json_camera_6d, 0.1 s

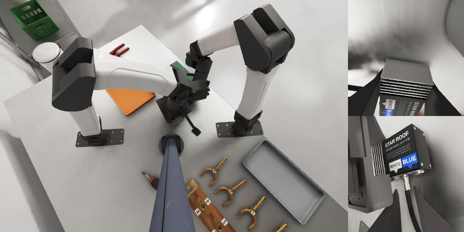R 43 -58 649, -24 87 44, -42 -50 76, 23. L 13 12 637, -10 22 97, -89 42 -19, 60. Camera 619, 0 -37 -93
{"right": {"position": [0.043, -0.058, 0.649], "rotation": [-0.877, 0.002, -0.480, -0.417, -0.499, 0.760], "gripper": 0.023}, "left": {"position": [0.013, 0.012, 0.637], "rotation": [0.448, 0.881, -0.152, -0.888, 0.420, -0.187], "gripper": 0.060}}

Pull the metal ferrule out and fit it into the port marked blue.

{"right": {"position": [0.042, -0.056, 0.650], "rotation": [-0.877, -0.001, -0.481, -0.416, -0.501, 0.759], "gripper": 0.023}, "left": {"position": [0.013, 0.012, 0.637], "rotation": [0.447, 0.882, -0.150, -0.889, 0.419, -0.186], "gripper": 0.050}}
